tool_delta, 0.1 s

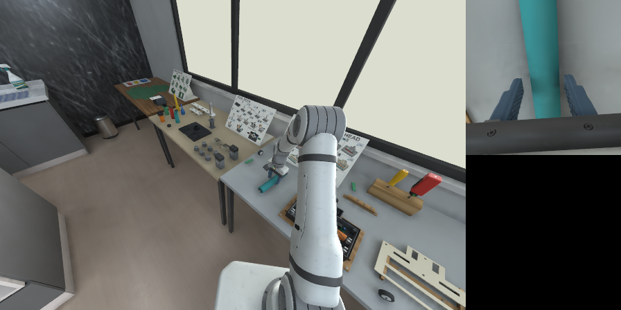R 236 695 578, 0 100 0, -62 0 78, 50. Base. Camera 735, 0 66 75, 100 0 0

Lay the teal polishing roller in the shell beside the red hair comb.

R500500506500500500500 B500500500
